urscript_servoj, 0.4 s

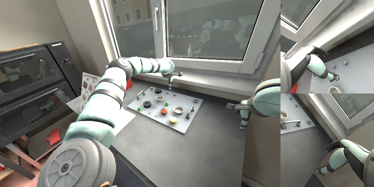R joints 115 22 -92 72 93 -65 80, 601 113 122, 0 1 -100, 93 36 0, 66, tips 12 0 104, 20 79 105, 5 78 105. L joints 109 71 -122 59 109 -49 64, 669 515 102, 0 -2 -100, -81 -59 1, 66, tips 12 0 105, 20 -78 105, 6 -79 105. Torso joints 180. Base. Head 54 26. Camera 160 76 497, 43 72 -54, 79 -59 -17
servoj([2.0093, 0.3851, -1.6066, 1.2488, 1.6303, -1.1363, 1.4009]) # right
rq_move(47) # right
set_thumb([0.012, 0.000, 0.104]) # right
set_index([0.020, 0.079, 0.105]) # right
set_middle([0.005, 0.078, 0.105]) # right
servoj([1.9065, 1.2464, -2.1283, 1.0365, 1.9088, -0.8597, 1.1247]) # left
rq_move(46) # left
set_thumb([0.012, 0.000, 0.105]) # left
set_index([0.020, -0.078, 0.105]) # left
set_middle([0.006, -0.079, 0.105]) # left
set_torso([0.180])
set_base([0.000, 0.000, 0.0000])
set_head([0.9380, 0.4547])

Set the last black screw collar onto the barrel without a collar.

servoj([2.0072, 0.3850, -1.6069, 1.2474, 1.6299, -1.1348, 1.3992]) # right
set_thumb([0.013, 0.001, 0.104]) # right
set_index([0.020, 0.078, 0.105]) # right
servoj([1.6631, 1.1843, -2.0031, 0.6631, 2.0576, -0.8558, 0.9408]) # left
rq_move(47) # left
set_thumb([0.013, -0.001, 0.105]) # left
set_index([0.020, -0.079, 0.105]) # left
set_base([0.000, 0.000, 0.0001])
